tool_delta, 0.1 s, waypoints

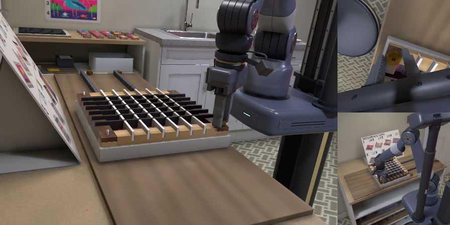R 143 250 690, 0 100 0, -50 0 -86, 33. Base. Camera 329, 3 34 94, 100 -9 0

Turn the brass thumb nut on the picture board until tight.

R500500500500500500467 B501500500
